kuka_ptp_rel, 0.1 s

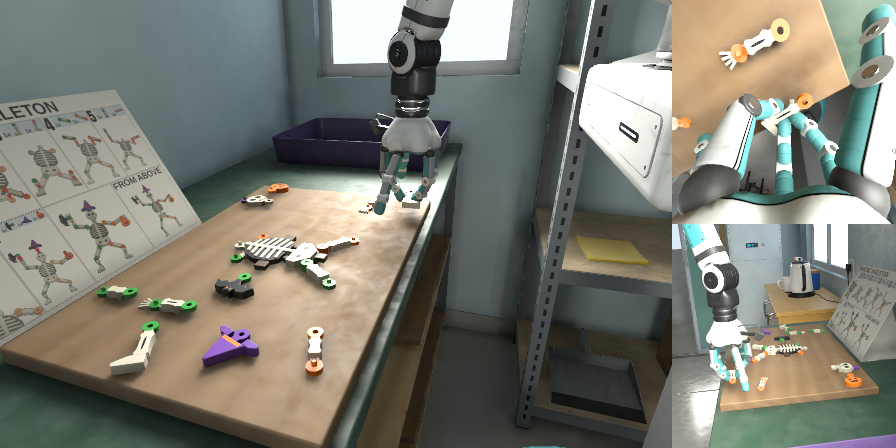R joints 32 33 125 -1 21 146, 406 -221 60, 0 0 -100, -100 -3 0, 13, tips 0 -14 146, 105 -34 136, 9 12 147, -8 12 147, -105 -34 136. Torso joints 712. Base. Camera 270 527 325, 33 -86 -39, -94 -35 -4

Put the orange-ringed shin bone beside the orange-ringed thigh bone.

PTP_REL {A1 -1.80, A2 -0.95, A3 0.95, A4 -0.06, A5 -0.02, A6 -4.89}
GRIP(0.0)
SET_ring({ring_x -0.1, ring_y -0.7, ring_z -1.0})
SET_little({little_x 1.4, little_y 0.4, little_z 1.1})
